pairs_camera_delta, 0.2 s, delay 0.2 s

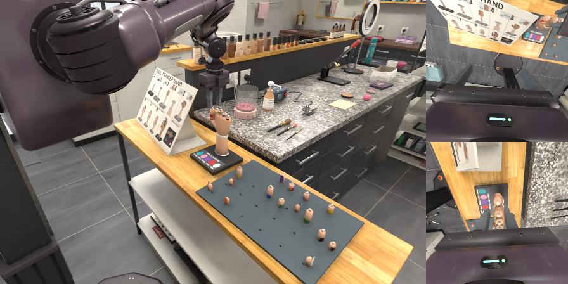R 5 -149 982, -1 86 50, 78 -31 54, 31. L -245 -359 926, -1 86 50, 71 36 -61, 110. Base. Camera 1437, 1 -86 -51

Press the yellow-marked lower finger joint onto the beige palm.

R: position x=+54 y=+48 z=-88 rotation rx=+0.0 ry=-0.9 rz=-0.7 | L: position x=+2 y=+1 z=-2 rotation rx=+0.1 ry=+0.0 rz=+0.1 | base forward=+0 left=+0 turn_left=+0.0
